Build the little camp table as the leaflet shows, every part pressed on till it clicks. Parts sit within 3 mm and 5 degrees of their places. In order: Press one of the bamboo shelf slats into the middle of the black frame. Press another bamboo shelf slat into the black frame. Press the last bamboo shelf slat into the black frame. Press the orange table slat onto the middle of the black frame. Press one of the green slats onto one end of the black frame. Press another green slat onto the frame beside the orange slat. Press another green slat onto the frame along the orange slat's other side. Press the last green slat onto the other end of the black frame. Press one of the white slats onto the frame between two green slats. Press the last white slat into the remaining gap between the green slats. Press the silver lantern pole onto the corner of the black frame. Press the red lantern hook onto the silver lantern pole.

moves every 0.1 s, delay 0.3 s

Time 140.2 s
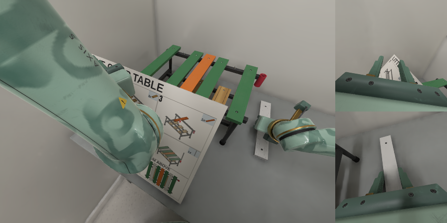C551 R589613324531572562589500455039e629549253 L449542316439500579579500561043e452476270

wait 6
R500492499
R500483499
R499474500
R499467501500501500500
R498457504
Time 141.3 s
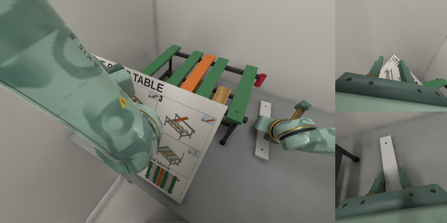C551 R589612324531572562589500455039e630548252 L449542316439500579579500561043e452476270

R496450507500502500500
R493448510500503500500e496488515
R490449514500503499500e491487525
R484452518501504499500
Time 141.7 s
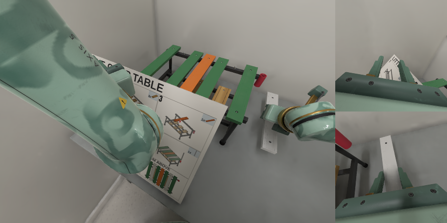C551 R589597325532572561589500454039e631544251 L449542316439499579579500561043e452476270

R477456520501504500500
R470464521500503500500
R462471522
R455480522
